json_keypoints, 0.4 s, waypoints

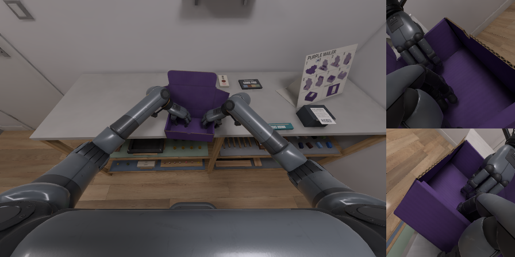R 548 -105 821, 8 -3 -100, 10 99 -2, 36, tips 17 25 124, 26 78 125, 6 77 125, -15 76 121. L 566 67 819, 1 -1 -100, 9 100 -1, 36, tips 16 -19 123, 26 -72 125, 6 -72 124, -15 -71 121. Base. Head 0 55. Camera 120 0 1407, 58 0 -82, 0 -100 0
{"right": {"points": [538.0, -100.9, 940.4, 545.3, -132.8, 821.6, 550.9, -76.8, 820.3], "thumb": [16.8, 24.6, 123.5], "index": [26.3, 77.6, 124.6], "middle": [5.6, 77.4, 124.9], "ring": [-15.2, 75.9, 121.3]}, "left": {"points": [564.7, 68.5, 939.2, 568.0, 95.4, 819.0, 563.0, 39.5, 819.5], "thumb": [16.4, -19.4, 123.4], "index": [25.8, -72.3, 124.8], "middle": [5.6, -71.9, 124.4], "ring": [-14.8, -71.3, 121.3]}, "base": [0.0, 0.0, 0.000], "head": [-0.002, 0.959]}

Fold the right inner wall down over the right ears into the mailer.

{"right": {"points": [539.3, -102.0, 937.8, 546.4, -131.7, 818.9, 551.5, -80.7, 817.6], "thumb": [16.8, 28.6, 123.5], "index": [26.3, 76.6, 124.7], "middle": [5.6, 76.5, 124.8], "ring": [-15.1, 75.7, 120.8]}, "left": {"points": [565.2, 69.4, 932.5, 566.1, 77.3, 812.4, 564.3, 57.4, 812.7], "thumb": [19.6, -52.0, 113.2], "index": [24.2, -51.4, 119.4], "middle": [5.6, -59.7, 121.3], "ring": [-15.1, -69.8, 121.3]}}
